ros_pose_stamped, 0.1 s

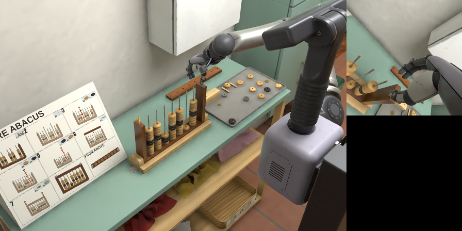R 507 -105 237, 0 0 -100, 100 -4 0, 35, tips 12 16 105, 20 63 105, 6 63 105, -8 34 55. Base. Camera -266 753 1086, 54 -52 -66, -69 -72 0
pose: {position: {x: 0.5065, y: -0.1049, z: 0.2367}, orientation: {x: -0.720, y: -0.694, z: 0.000, w: 0.001}}
gripper: {position: 0.0349}
thumb: {thumb_x: 0.0123, thumb_y: 0.0156, thumb_z: 0.1046}
index: {index_x: 0.0200, index_y: 0.0632, index_z: 0.1055}
middle: {middle_x: 0.0057, middle_y: 0.0630, middle_z: 0.1052}
ring: {ring_x: -0.0080, ring_y: 0.0338, ring_z: 0.0547}
base: {forward: 0.0000, left: 0.0000, turn_left: 0.000}

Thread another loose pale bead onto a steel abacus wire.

pose: {position: {x: 0.5039, y: -0.1685, z: 0.2270}, orientation: {x: -0.738, y: -0.675, z: 0.000, w: 0.002}}
gripper: {position: 0.0352}
thumb: {thumb_x: 0.0124, thumb_y: 0.0159, thumb_z: 0.1046}
index: {index_x: 0.0199, index_y: 0.0630, index_z: 0.1055}
middle: {middle_x: 0.0057, middle_y: 0.0631, middle_z: 0.1052}
ring: {ring_x: -0.0080, ring_y: 0.0337, ring_z: 0.0543}
